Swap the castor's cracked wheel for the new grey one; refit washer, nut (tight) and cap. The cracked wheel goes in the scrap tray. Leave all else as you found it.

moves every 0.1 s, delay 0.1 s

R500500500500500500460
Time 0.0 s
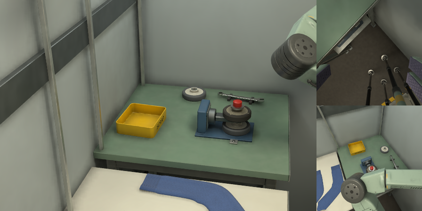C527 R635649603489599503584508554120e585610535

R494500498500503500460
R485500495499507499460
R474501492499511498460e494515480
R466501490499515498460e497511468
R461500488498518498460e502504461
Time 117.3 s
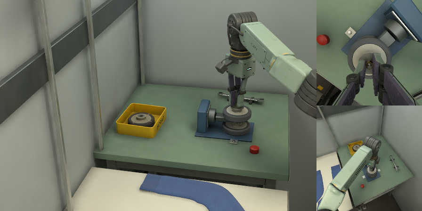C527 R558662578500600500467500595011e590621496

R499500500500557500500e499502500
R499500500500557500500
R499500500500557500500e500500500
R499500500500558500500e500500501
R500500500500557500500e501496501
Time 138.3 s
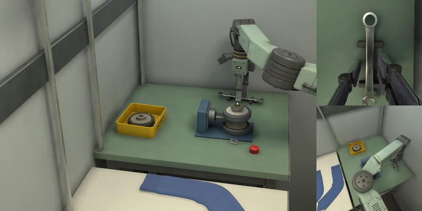C527 R569684633500600500538500592030e581622544

R500472500
R500460500
R500454494
R500453484
R499460470e505484474
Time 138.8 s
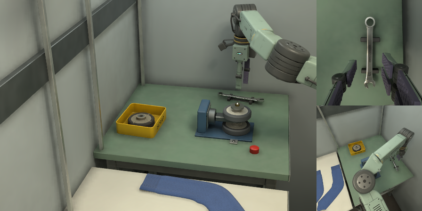C527 R569666631500600500538500592044e584613542

R499475457e498500462
R498489449e497508453
R497497445e501506449
R498500444e506503448
R499501444e509503448
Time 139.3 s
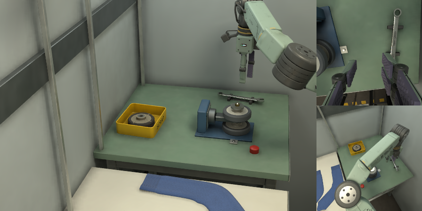C527 R568656608500600500538500592044e585613518

R498501444e511505449
R498501444
R498501444
R498501444e523502453
R498501444e526501455
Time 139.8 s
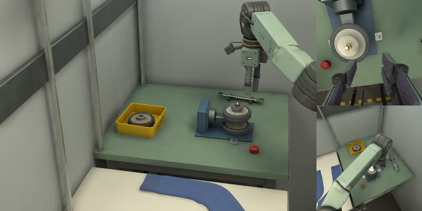C527 R568656579500600500538500592044e594616492

R499501444
R499505446
R498512448
R498523460499499500500
R499534476
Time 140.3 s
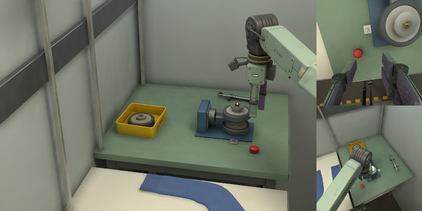C527 R567660551500600500538500592044e607622472

R500535490
R500527497
R500515500
R500507500500500500500
hold
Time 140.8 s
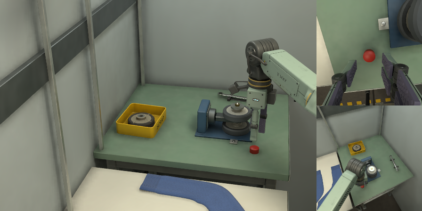C527 R567673547500600500537500593044e608627468

hold
hold
R500509500
R500518500
R500525500
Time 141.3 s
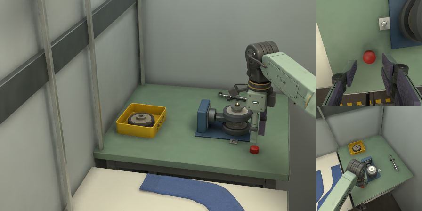C527 R567677547500600500537500593044e608629468

R500525500
R501520500
R500513500
hold
R500502500
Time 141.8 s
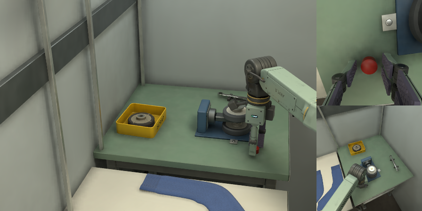C527 R567685547500600500537500593044e608633467

hold
R500500500500500500460
R500500500500500500460
R500500500500500500460
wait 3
R500499500500500500460
R500499500500500500464
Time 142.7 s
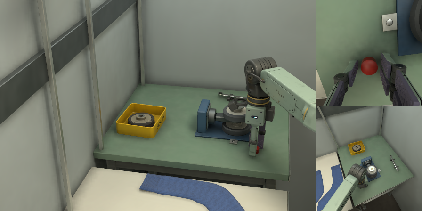C527 R567686547500600500537500593032e608633467

R500500500
hold
hold
hold
hold
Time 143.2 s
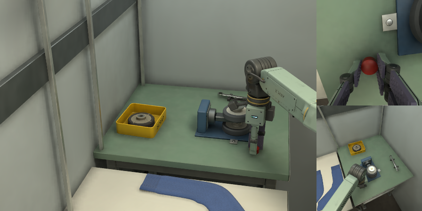C527 R567685547500600500537500593026e608633467

hold
R500489500
R500476500e500492502
R500460500
R499452503
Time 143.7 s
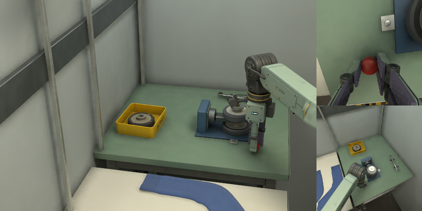C527 R567679547500600500537500593026e608629468

R496450513
R493455526
R488471539
R485484549
R485495552
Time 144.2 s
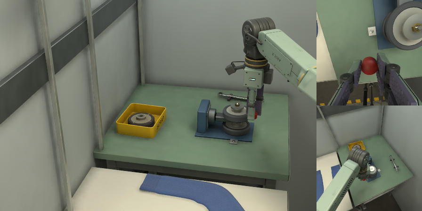C527 R563658559500600500537500593026e599617483

R486499547
R489501536
R493501522
R497501510
hold
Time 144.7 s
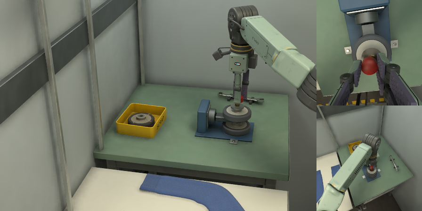C527 R558657578500600499537500593026e592615497

hold
hold
R499505500
R499510500
R500512500
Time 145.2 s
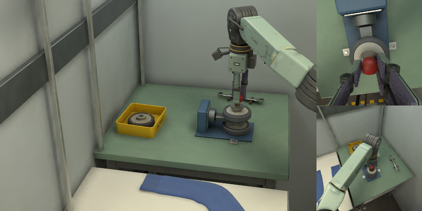C527 R557659578500600500537500593026e591616496

R500511500
R500510500
R500511500
R500511500
R500514500
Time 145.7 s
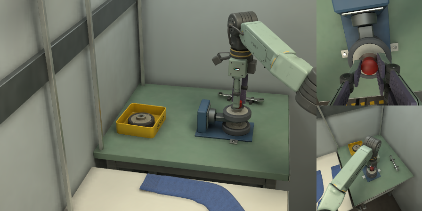C527 R558662578499600500537500593026e591617496

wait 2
R499514500
hold
R499513500
R500508500
R500503500
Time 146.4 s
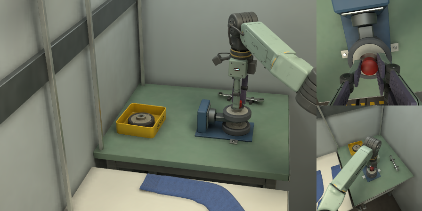C527 R558662578499600500537501593026e591617496

R500501500501500499500
R500499500
hold
hold
R500499500500500499518
hold
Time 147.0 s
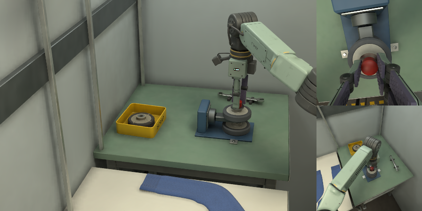C527 R558662578499600500538500593026e591617495

hold
R500500500
hold
hold
R500495500500500500526
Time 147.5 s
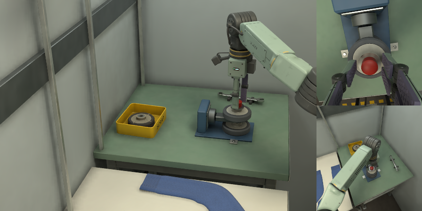C527 R557662578500600500538500593044e591617496

R500486500
R500480500502500504500e504494498
R499480501505500511500
R498481500507500517500
R499482500507500518500
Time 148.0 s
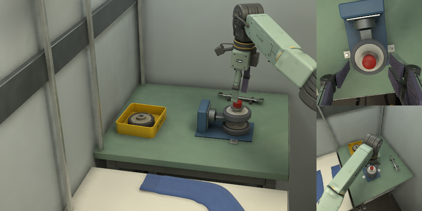C527 R557653578487599506538500593070e595614492

R500483500507500518500
R501484500508500518500e509509480
R503484499508500518500e505517481
R504485498507500518500e508513481
R506486498507500518500
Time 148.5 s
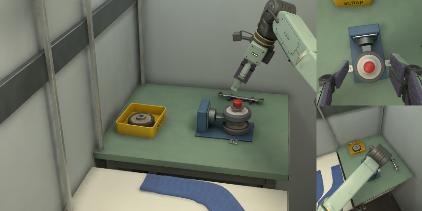C527 R558644577456588518537500593070e601617481

R508486497507500518500
R507487497507500516500
R506490497506500513500
R504494499504501508500
R502497500
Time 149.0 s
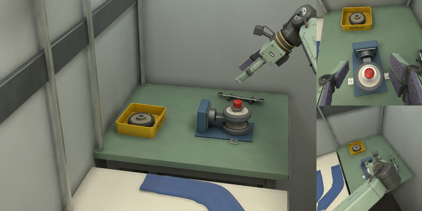C527 R561639576435571527538500593070e607619473

R501499500500500501500
hold
hold
hold
hold
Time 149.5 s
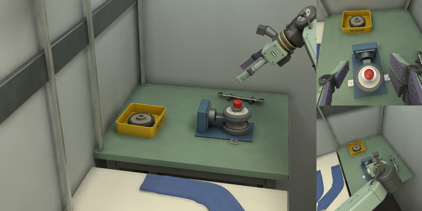C527 R562638576434571527538500593070e607619473

hold
hold
hold
hold
hold
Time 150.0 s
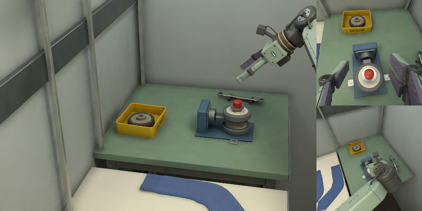C527 R562638576434571527538500593070e607619473

done
